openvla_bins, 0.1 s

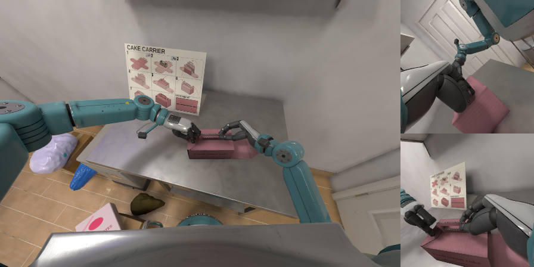R 86 4 521, -86 21 46, 9 -83 55, 0, tips 15 38 125, 24 50 122, 4 53 122. L -22 28 528, 49 61 63, -84 12 54, 0, tips 21 -44 80, 19 -39 121, 6 -44 75. Base. Head -2 54. Camera 543, 0 -58 -81

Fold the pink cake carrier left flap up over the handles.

128 126 130 108 128 128 0 128 128 128 128 128 128 128 128 128 128 128 128 128 128 128 0 128 128 128 128 128 128 128 128 128 128 128 128 128 128
